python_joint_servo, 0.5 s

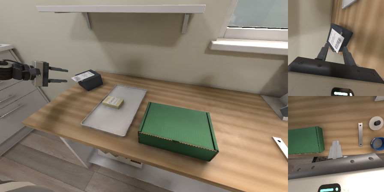R joints 94 62 -65 123 -89 99 49, 407 -229 214, 37 8 -93, 20 -98 0, 0. L joints 101 95 -110 68 -29 47 -158, 464 611 121, 83 -27 -48, -48 6 -87, 45. Torso joints 277. Base. Head 20 39. Camera 120 30 402, 73 27 -62, 35 -94 0
right.servo_j([1.646, 1.084, -1.131, 2.155, -1.556, 1.724, 0.862])
right.gripper.move(0.000)
left.servo_j([1.771, 1.651, -1.922, 1.179, -0.511, 0.822, -2.759])
left.gripper.move(0.045)
torso.move(0.277)
base.move(0.000, 0.000, 0.000)
head.move(0.357, 0.673)

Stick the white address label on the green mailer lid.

right.gripper.move(0.004)
left.servo_j([1.759, 1.607, -1.982, 1.080, -0.353, 0.862, -2.991])
